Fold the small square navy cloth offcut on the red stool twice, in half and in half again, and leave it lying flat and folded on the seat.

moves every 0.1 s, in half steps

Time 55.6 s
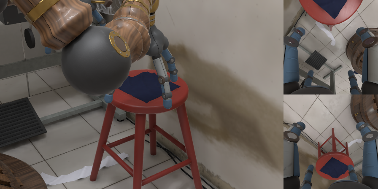C527 R499618494500600500443500582195t500390679i609500679m500609679r391500679e479555392 L445614568500600500557500418195t500610679i610500679m500390679r390500679e408549470

R498498501 L498500501t500499500i499500500m500501500r501500500
R500500504500496500500t500506500i494500500m500494500r506500500 L503502501500496500500t500494500i494500500m500506500r506500500
R504504513500492500500t500512500i489500500m500489500r511500500 L510506502500492500500t500488500i488500500m500512500r512500500
R509508522500488500500t500511500i489500500m500489500r511500500 L518510505500488500500t500489500i488500500m500512500r512500500
R511510528499484498500t500509500i489500500m500489500r511500500 L522512505502484499500t500491500i489500500m500511500r511500500
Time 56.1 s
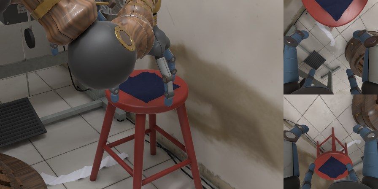C527 R501620497500600500437500578176t500402679i598500679m500598679r402500679e481553395 L448616568500600500563500422175t500598679i597500679m500403679r403500679e410548471

R513512531499482498500t500506500i489500500m500489500r511500500 L527514505502482499500t500494500i489500500m500511500r511500500
R517514534500480500500t500505500i489500500m500489500r511500500 L529518506502480499500t500495500i489500500m500511500r511500500
R516516539500476500500t500505500i489500500m500489500r511500500 L533520508502476499500t500495500i489500500m500511500r511500500
R518516542499474498500t500507500i489500500m500489500r511500500 L535522508502474499500t500493500i489500500m500511500r511500500
R519518544501474497500t500508500i489500500m500489500r511500500 L537522509502474499500t500492500i489500500m500511500r511500500
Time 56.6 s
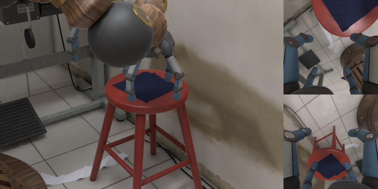C527 R506624508500600498422501562150t500412679i581500679m500581679r419500679e488549405 L457622570499600501579501438149t500588679i581500679m500419679r419500679e416544474

R522518545501472497500t500508500i489500500m500489500r511500500 L539522508502474499500t500491500i489500500m500511500r512500500
R523518547500472500500t500508500i489500500m500489500r511500500 L542522509502472499500t500491500i488500500m500512500r512500500
R521520548500472500500t500509500i489500500m500489500r511500500 L542524509502472499500t500491500i488500500m500512500r512500500
R521520548501472497500t500509500i488500500m500488500r512500500 L542524509502472499500t500491500i488500500m500512500r512500500
R521520548501472497500t500509500i488500500m500488500r512500500 L540524509502472499500t500491500i488500500m500512500r512500500
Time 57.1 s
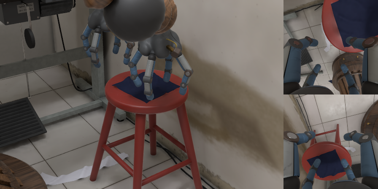C527 R512631521501600498408502538119t500426679i565500679m500565679r435500679e493543420 L469629573498600502592502462118t500574679i564500679m500436679r437500679e423539480

R520518546501472497500t500509500i488500500m500488500r512500500 L539522508501472497500t500490500i488500500m500512500r512500500
R519518544502474499500t500511500i487500500m500487500r513500500 L537522507501474497500t500488500i488500500m500512500r512500500
R518516542500476500500t500512500i487500500m500487500r513500500 L535520508502476499500t500488500i488500500m500512500r512500500
R518514538499476498500t500512500i494500500m500494500r506500500 L535518508502476499500t500488500i494500500m500506500r506500500
R515514535501478497500t500513500i495500500m500495500r505500500 L532518507502478499500t500487500i495500500m500505500r505500500
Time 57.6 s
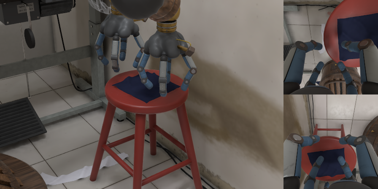C527 R517636532501600497401502517088t500441679i549500679m500549679r451500679e494537436 L479635575498600502599503484087t500558679i549500679m500451679r452500679e429535488

R513512531501482497500t500513500 L527516505502482499500t500498499i497500499m500503499r503500499
R510508526502484499500t500508498i485500496m500485496r515500496 L522512505502484499500t500491497i484500495m500516495r515500495
R509506522502486499500t500502500i499500500m500499500r501500500 L517508503501488497500t500496500i499500500m500501500r501500500
R507504514499492498500t500501500 L510506502501492497500t500497501r497500501
Lt500499501
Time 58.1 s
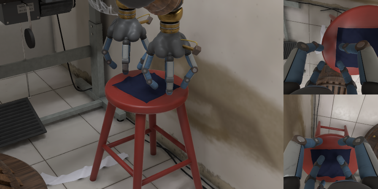C527 R521639539502600497400502502073t500452679i545500679m500545679r455500679e493535445 L485638576498600502600502498073t500548679i544500678m500456678r456500678e431534492

R498498501502500499500
R497498499t500501500i501500500m500501500r499500500 Lt500498500
hold
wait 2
R497496499 L496498500
hold
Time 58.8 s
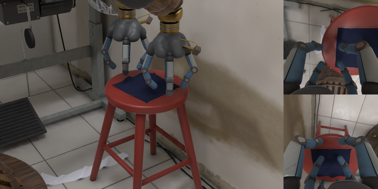C527 R521638539502600498400502502073t500454679i546500679m500546679r454500679e493535444 L485638576498600503600502498072t500546679i546500679m500454679r454500679e431534492

hold
R497500499 L498500501
R497510499 L498510501
R499520498e494498516 L497520499
R499524498 L499524498
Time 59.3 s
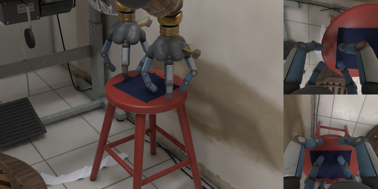C527 R521641538502600498400502502073t500454679i546500679m500546679r454500679e493535445 L485641576498600502600502498072t500546679i546500679m500454679r454500679e430535493

R497520499 L499522498
R497518499 L497518499
R497514499 L498514501
R497508499 L498508501
hold
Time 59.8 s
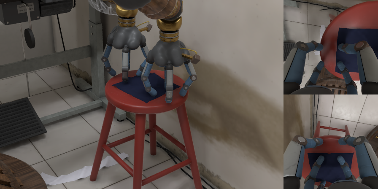C527 R521645538502600498400502502072t500454679i546500679m500546679r454500679e491536447 L485645576498600502600502498072t500546679i546500679m500454679r454500678e429536495

hold
R498502501t500505500i494500500m500495500r505500500 L499502498t500496500i495500500m500505500r504500500
R496502502 L501502497
R495502503t500505500 L501502497t500496500i495500500m500505500
R495500503t500505500i494500500m500496500r504500500 L501500497t500496501i495500500m500505500r504501501
R495500503t500505500i494500500m499496501r504501501 L500500496t500496501i495500500m500505500
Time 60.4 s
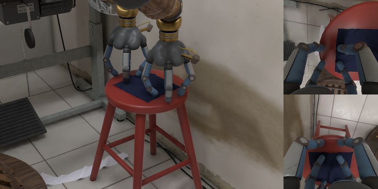C527 R520645539502600498400502502061t500460679i540500679m501541678r459499678e491536447 L486645575498600502600502498061t500541679i540500679m500460679r458499678e429536495

R495500503t500505500i494500500m499496501r504501501 L500502496t500496500i495500500m500505500r504501500
R493500503t500505500i494500500m499496501r504501501 L500502496t500495500i495500500m500505500r505501500
R493502503t500505500i494500500m500495500r505501500 Lt500495500i495500500m500505500r505500500
R495502503t500505500i494500500m500495500r506501500 L501502497t500495500i495500500m500505500
R495502503t500505500i494500500m500495500r505501500 L501502497t500495500i495500500m500505500r504500500
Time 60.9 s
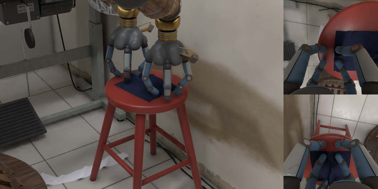C527 R519645540502600498400502503046t500468679i531500679m500533679r467500679e491536448 L486645574498600502600502498046t500532679i533500679m500467679r465499678e429536495

R495502503500500500500t500505500i494500499m500495500r505500500 L501502497t500496501i495500500m500505500r504501501
R495502503t500505500i494500499m499495500r505500500 L500502496500500500500t500496501i494500500m500506500r504501501
R495500503t500505500i494500500m499496500r504500500 Lt500496501i494500500m500506500r504501501
R495500503t500505500i495500500m499496500r504500500 L499502498t500495500i494500500m500506500r505501500
R495500503t500505500i495500500m500496500r504500500 L501502497t500494500i494500500m500506500r505500500e507494510
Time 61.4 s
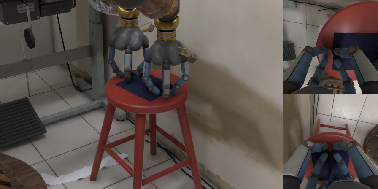C527 R518645541502600498400502503031t500476679i523500679m500526678r474499678e490536449 L487645573499600502600501498030t500525679i525500679m500475679r472500679e429536495

R495500503t500505500i494500500m500496501r504501501 L500502496t500494500i494500500m500506500r505500500
R495500503t500505500i495500500m500496501r504501501 L500502496500500500500t500495500i494500499m500506499r505500500
R495500503501500502500t500505500i495500500m500496501r504501501 L501502497t500495500i494500499m500506499r505500500
R495502503t500505500i494500500m499495500r505500500 L501502497t500495500i494500499m500506499r505500500
R495502503t500505500i494500500m499495500r505500500 L501502497t500496500i495500500m500505500r504500500
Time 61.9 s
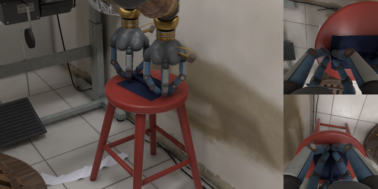C527 R518645542501600499400501503016t500484679i516500679m501519679r481500679e490536450 L488645572499600502600501498012t500515679i517500679m500483679r480499678e430535494

Rt500506500i494500500m499495500r505500500 L501502497499500498500t500496500i495500500m500505500r504501500
R494502501t500506499i494500499m500495500r505501500 L501500497t500496500i495500500m500505500r504501500
Rt500506499i494500499m500495500r505501500 L501500497t500496501i495500500m500505500r504501501
Rt500506499i492500501m500495500r505501500 Lt500496501i494500500m500506500r504500501
R498502501t500506500m500494500r506500500 Lt500495500i493500499m500507499r505501500
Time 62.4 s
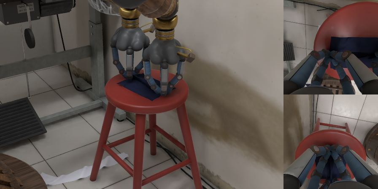C527 R517645542501600499400501503006t500489680i510500681m500514680r487500680e490536450 L489645572499600502600501498003t500511680i512500681m500488680r484499680e430535494

Rt500508499i491500499m500493499r507500499 Lt500493499i491500500m500509500r507501499
Rt500510498m500490499r509500500 Lt500491499i490500499m500510499r503501499
Rm501489499r510500499 L497506499498500501500t500491497i490500495m500510495r509501496
R496502497503500501500i494499497m501488498r511500498 L497502499497500499500t500487493i482500492m501517492r516502492
R496498497t500513494i486499494m500488492r513500494 L497496499t500483489i476500487m501524487r522502488
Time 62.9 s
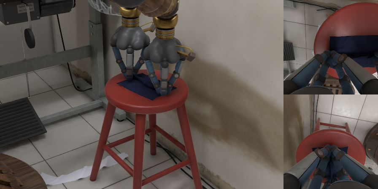C527 R517644543501600499400501503003t500489684i510501684m499511684r489500684e490536449 L489645572500600501600500498000t500510683i511500683m498490683r485498681e430534494

R496490497501500502500t500518491i479499489m501482487r519500489 L497490499497500499500m502524488
R497484499t500521490i475499487m501478485r523500487 L496482500i476501487
R499478498t500520490i475499487r523500487 L496478500i476500487
R497480499 L499480498
R497488499 L500488500
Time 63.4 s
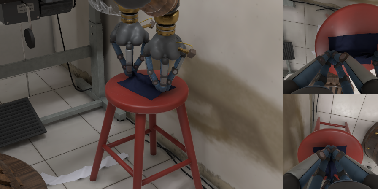C527 R517641542500600500400500503001t500491683i509502683m499512683r490501683e492535447 L488641572500600500600500498000t500511682i509500683m498492683r486499681e431533492

hold
hold
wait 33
R500496500
R501494497t500509494i486498492m501486490r513499491
R503494496499500498500t500491498i508498498m501509498r489499499
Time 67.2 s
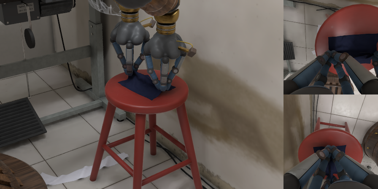C527 R517640542500600500400500503002t500491683i509502683m499512683r490501683e492535447 L488640572500600500600500498000t500511682i509500683m498492683r486499681e431533492

R502496495t500476496i524498496m501524499r477499496
R500496496t500475497i526498496m501523498r480499496
R501496497499500498500r481500498
R503494496
R502494495497500499500t500498499
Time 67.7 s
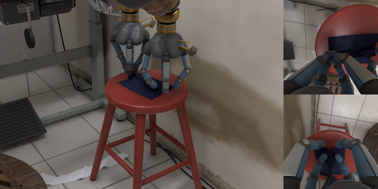C527 R518639541501600499400501503051t500465679i534500679m500535679r467500678e492535446 L488640572500600500600500498000t500511682i509500683m498492683r486499681e431533492

Ri502500500
R501496497
R503494496499500498500
R503494496
R501496497
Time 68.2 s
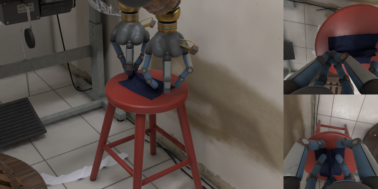C527 R519639540502600498400502503052t500464678i536500679m500536679r465500679e493535446 L488640572500600500600500498000t500511682i509500683m498492683r486499681e431533492

R501496497
R499496498499498498500
hold
R498496501500500500500
hold
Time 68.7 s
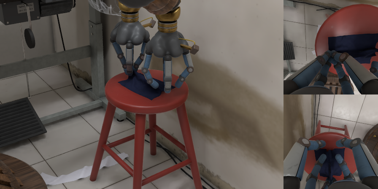C527 R519638540503600498400503502052t500464678i536500679m500536679r465500679e493534445 L488640572500600500600500498000t500511682i509500683m498492683r486499681e431533492

R498500501
R498512505
R498524510
R497528508
R496524502
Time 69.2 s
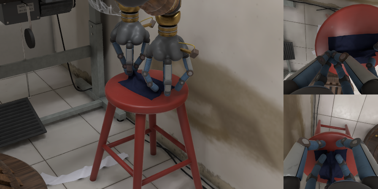C527 R519643541502600497400502502052t500464678i536500679m500536679r465500679e491535449 L488640572500600500600500498000t500511682i509500683m498492683r486499681e431533492

R497516499
R499510498
hold
Rt500502500i497500500m500497500r502500500
R496502502t500504500i495500500m500495500r504500500
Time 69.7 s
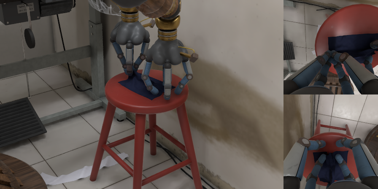C527 R519645541502600498400502502051t500465678i536500679m500535679r465500679e490536450 L488640572500600500600500498000t500511682i509500683m498492683r486499681e431533492

R495502503m500495500r504500500
R495500503t500504500i495500500m500495500r504500500
R495500503t500504501i495500500m500496501r504500501
R495500503500500500500t500504501i495500500m500496501r504500501
R495500503t500505500i495500500m499496500r504500500
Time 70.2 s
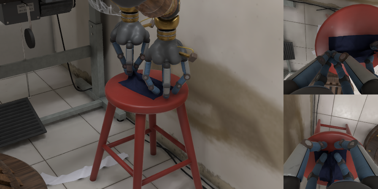C527 R519645542502600498400502502037t500471679i528500679m501528679r472500679e489536451 L488640572500600500600500498000t500511682i509500683m498492683r486499681e431533492

R495502503t500506500i495500500m499495500r505500500
R493502503t500506500i494500500m499495500r505500500
R495500503t500505500i494500500m499496501
R495500503t500506500i494500500m499496501r504501501
R495500503t500506499i494500499m499496500r504501500
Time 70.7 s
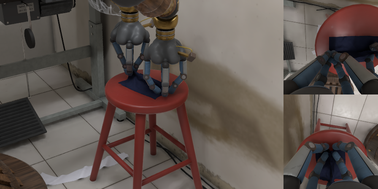C527 R518645543502600498400502502022t500479679i521500679m501521679r478499678e489536452 L488640572500600500600500498000t500511682i509500683m498492683r486499681e431533492

R495502503503500501500t500506499i494500499m499495500r504501500
R495502503t500506500i494500500m500495500r505501500
R495500503i495500500m500496501
Rt500505500i495500500m500496501r504501501
Rt500506499i494500499m499495500r504500500
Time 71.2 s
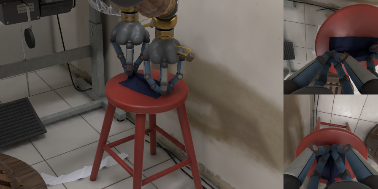C527 R517645544501600499400501502006t500488679i513500679m501513679r485499679e489536452 L488640572500600500600500498000t500511682i509500683m498492683r486499681e431533492

Ri494500500m499495500r505501500
Rt500506499i493500499m499499499r506501499
Rt500506499i491500501r507501499
Rt500507500i490500499r503501499
R497500499501500502500t500508499m499495498r505501498e503496505
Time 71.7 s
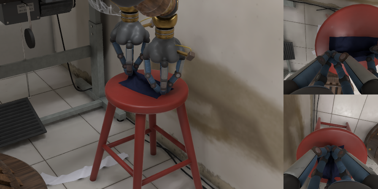C527 R517645544501600499400501502006t500490682i509501683m501515681r487499681e489536452 L488640572500600500600500498000t500511682i509500683m498492683r486499681e431533493

R498496496t500509495i487499494m499487495r512501494e505496497
R499488494503500501500t500514491i481498490m500481491r518500490e507498492
R497480493t500515490i476497487m499478488r521500488
R498478492
R498482492
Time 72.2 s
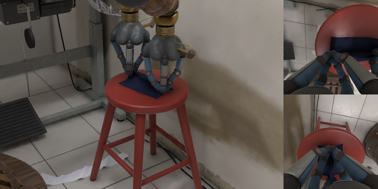C527 R517642543500600500400500502002t500491681i508502683m501513681r488498681e491535448 L488640572500600500600500498000t500511682i509500683m498492683r486499681e431533492

R497488495
hold
hold
R500498500
R500496500 L498496501
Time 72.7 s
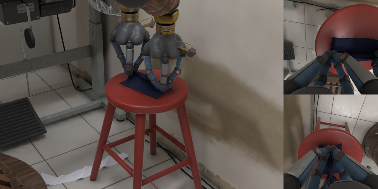C527 R517640542500600500400500502002t500491681i508502683m501513681r488498681e492535447 L488640572500600500600500498000t500511682i509500683m498492683r486499681e431533492

R501486502 L501486502
R503474505 L504474505
R509464509 L509464509
R513458514 L511460514
R519458520 L517460521
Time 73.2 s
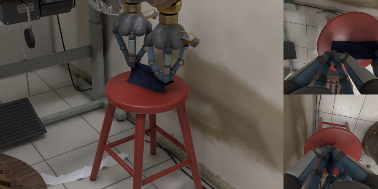C527 R520632545500600500400500502002t500491681i508502683m501513681r488498681e494532447 L491632574500600500600500498000t500511682i509500683m498492683r486499681e433530492

R520464524 L520464524
R521472521 L521472521
R514484515 L515484517
R505498506 L506498508
R495508498 L496510495
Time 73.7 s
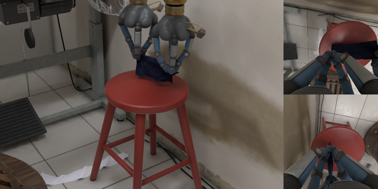C527 R524628549500600500400500502002t500491681i508502683m501513681r488498681e495528453 L495628579500600500600500498000t500511682i509500683m498492683r486499681e436527498

R486516485 L484516485e496506491
R478518477 L477518480
R470514475 L472514474
R468510471e501514470 L467512469502500499500
R466510467501500497500 L465510468503500496500
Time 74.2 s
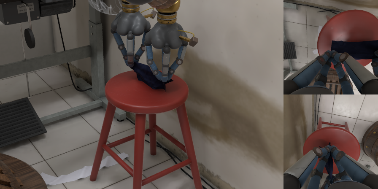C527 R517632543501600501400501502002t500491681i508502683m501513681r488498681e495533445 L489633572501600501600499498000t500511682i509500683m498492683r486499681e433530490

R466510466505500496500 L464510466505500496500
R463514465511500490500 L463514465509500491500
R463520465515500484500 L463520465515500486500
R464528466516500483500 L465526468518500482500
R469532473518500482500 L467532474517500481500
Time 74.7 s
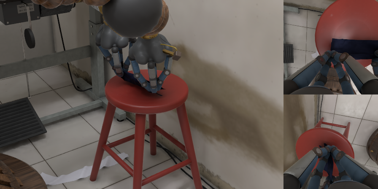C527 R508638533513598513401513503002t500491681i508502683m501513681r488498681e492543426 L480638563513598513599487497000t500511682i509500683m498492683r486499681e420538470

R475532481515500481500e477532447 L475532481516500483500
R480528487515500484500e479526461 L482528486515500484500
R489516492509500491500 L490516494509500491500
L496506497
L500500500500500500500
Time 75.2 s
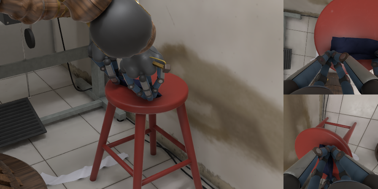C527 R505643531522595521403522505002t500491681i508502683m501513681r488498681e488549416 L477643561522595522598478495000t500511682i509500683m498492683r486499681e408544462

hold
R498498501 L497498499
hold
hold
L497498499
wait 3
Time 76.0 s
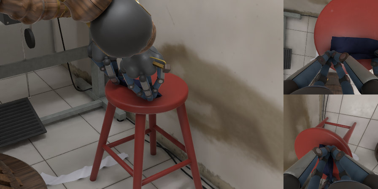C527 R505643531522595521402522504002t500491681i508502683m501513681r488498681e488549416 L477643561522595522598478495000t500511682i509500683m498492683r486499681e408544461

R496500497510500489500 L496500497510500489500
R495500494519500480500i477498488m499480489 L496500495519500480500
R492498493522500476500t500508494i485498492m499487492r513502492 L493498495522500476500t500490493i485500492m502513493r513501492
R494498496520500477500t500494497i506498499m499501496r498502496 L493498495520500477500t500504497i502500496m502494499r500501496
R495500498515500484500t500489498i511498497m499511498r489502498 L493500499515500484500t500512498i508500494m502488497r491501498
